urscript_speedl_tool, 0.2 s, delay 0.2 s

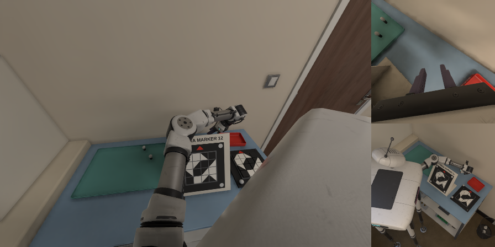R 159 517 604, -49 82 29, 50 0 87, 35. Base. Head -40 37. Camera 663, 0 60 80, 100 0 0

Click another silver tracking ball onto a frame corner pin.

speedl(in_tool([0.171, -0.135, 0.173, -0.19, -0.14, 0.29]), a=5)
rq_move(173)
set_base([0.000, 0.000, 0.00])
set_head([0.00, 0.00])
